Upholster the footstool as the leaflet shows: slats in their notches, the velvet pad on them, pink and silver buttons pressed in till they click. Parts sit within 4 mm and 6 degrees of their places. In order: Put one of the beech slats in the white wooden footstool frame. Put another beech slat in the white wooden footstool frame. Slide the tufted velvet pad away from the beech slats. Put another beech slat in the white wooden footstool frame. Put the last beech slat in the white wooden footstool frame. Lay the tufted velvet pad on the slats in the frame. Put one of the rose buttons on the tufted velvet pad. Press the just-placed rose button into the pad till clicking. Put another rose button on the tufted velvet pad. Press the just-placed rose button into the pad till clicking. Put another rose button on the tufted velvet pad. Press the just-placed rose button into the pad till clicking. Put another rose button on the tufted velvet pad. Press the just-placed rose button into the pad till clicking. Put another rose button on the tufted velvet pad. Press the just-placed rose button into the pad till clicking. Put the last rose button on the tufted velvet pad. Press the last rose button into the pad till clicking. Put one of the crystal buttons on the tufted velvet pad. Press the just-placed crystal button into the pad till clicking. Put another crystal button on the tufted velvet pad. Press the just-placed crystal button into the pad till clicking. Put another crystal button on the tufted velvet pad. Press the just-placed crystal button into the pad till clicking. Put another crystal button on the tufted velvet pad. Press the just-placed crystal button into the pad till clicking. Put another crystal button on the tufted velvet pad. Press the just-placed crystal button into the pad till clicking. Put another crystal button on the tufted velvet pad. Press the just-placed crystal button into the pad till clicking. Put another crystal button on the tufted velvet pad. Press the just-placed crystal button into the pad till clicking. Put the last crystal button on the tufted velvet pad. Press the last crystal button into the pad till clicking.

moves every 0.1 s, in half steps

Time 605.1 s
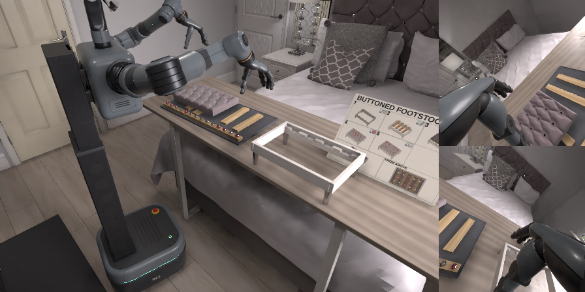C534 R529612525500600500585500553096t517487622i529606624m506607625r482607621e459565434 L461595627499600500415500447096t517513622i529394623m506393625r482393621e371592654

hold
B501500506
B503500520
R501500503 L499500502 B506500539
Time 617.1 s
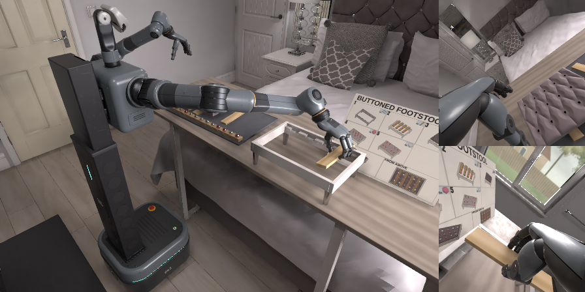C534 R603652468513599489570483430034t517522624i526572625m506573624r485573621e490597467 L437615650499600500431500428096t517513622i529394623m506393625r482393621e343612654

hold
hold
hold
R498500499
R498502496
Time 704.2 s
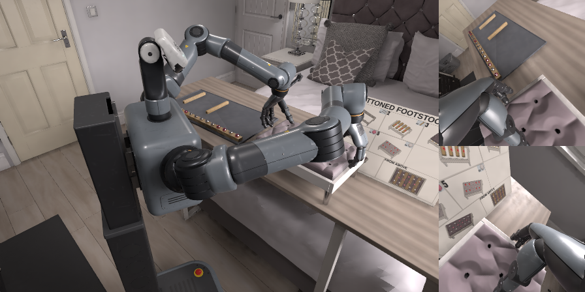C534 R606647465469590531565544438092t517487622i529602625m506589626r482604622e553587389 L555645514532590469563456436091t517513622i529397624m506415626r482398622e472567533

R507460490m500498500 L487462508m500489500
R504454493m500513499 L494456506m500481499
R504468498m500517499 L498466503m500482498
R501488498m500515498
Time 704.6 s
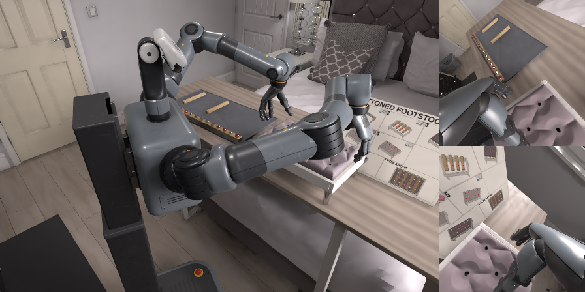C534 R607640463469590532564544438096t517487622i529602625m506602626r482607621e552584389 L553638515532590469563456436096t517513622i529398625m506396625r482394621e469565533

R500498500
hold
Lm500499500
Lm500503500
Lm500523498r501515501
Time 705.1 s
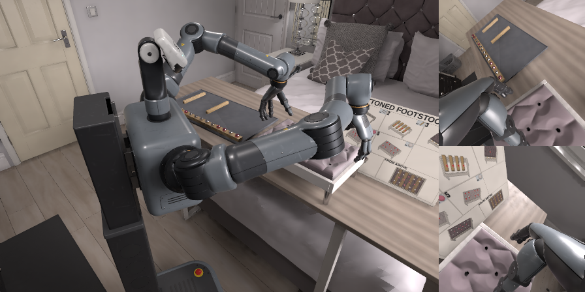C534 R607640464469590532564544438096t517487622i529602625m506607624r482607621e552584389 L553638515532590469563456436096t517513622i529398625m506393624r482394621e469565533

Li500497499m500550481r504544492
Lm500555458r505562465
Lm500534458r503547449
Lm500513474r501520456
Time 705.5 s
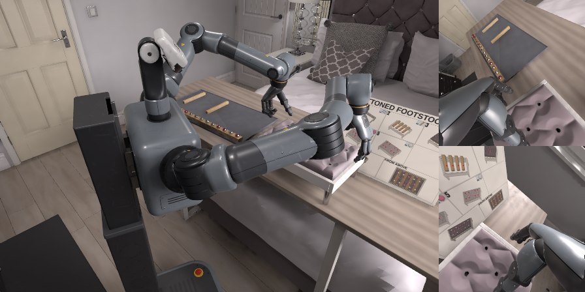C534 R607640463469590532564544437096t517487622i529602625m506607624r482607621e552584389 L553638515532590469563456436073t517513622i529397625m506451594r487451600e469565533

Lr500501482
Lm500501495r500500494
Lt500498501i500501501m500500496r500500497
R499498487 L486502510t500493502i499507501
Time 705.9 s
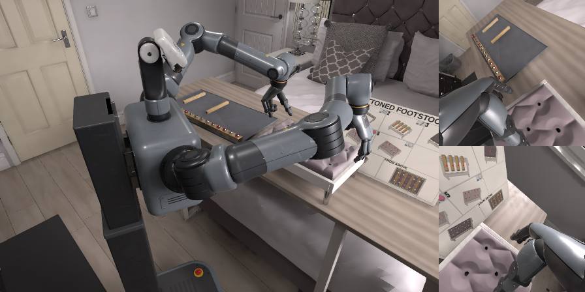C534 R607640463469590532564544437096t517487622i529602625m506607624r482607621e552584389 L553638515532590469563456436070t517513622i529397624m506456577r487460569e469565533

R496496469 L470506524t500489502i499512501r500500499
R492492447500502500500 L452508538t500489501i499512498e450500522
R491488430500504500500 L437510550t500489498i499510494e435504527
R489486414500508500500 L426514559502502501500t500490493i499510488e423514531
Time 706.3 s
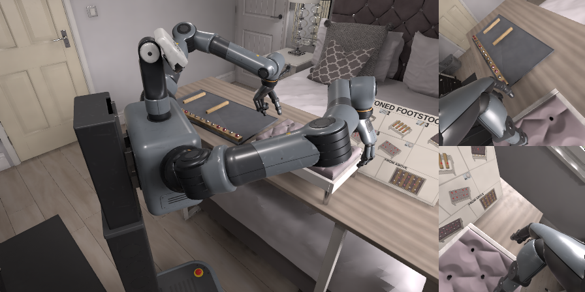C534 R606638453470590532564544437096t517487622i529602625m506607624r482607621e552582377 L544640523532590469563456436048t517499624i527413623m506456575r487460567e458565538

R488488404500512500500 L420516565503504502500t500488487i499511486e417522529
R488488404499516502500e476484415 L420516565505506503500t500489486i499510490
R488486404499518502500e473484423 L421516563507508504500t500490490i499510495
R489486403499520502500 L420516565507510504500t500490496i499508499
